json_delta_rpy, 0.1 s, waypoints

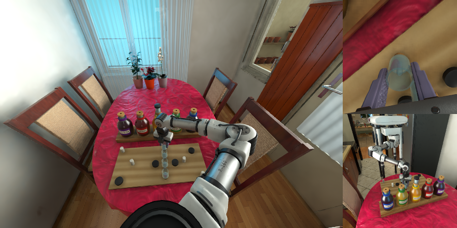R 702 -58 828, 1 0 -100, -53 -85 0, 35. Base. Head -11 40. Camera 253 -17 1470, 75 -15 -64, -20 -98 0

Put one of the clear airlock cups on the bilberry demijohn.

{"arm": {"position": {"x": 7.8, "y": -11.7, "z": 60.0}, "rotation": {"roll": 0.1, "pitch": 0.1, "yaw": 0.0}, "grip": 0.29}, "base": {"forward": -0.4, "left": -0.2, "turn_left": 0.0}, "head": {"pan": 0.4, "tilt": 0.0}}
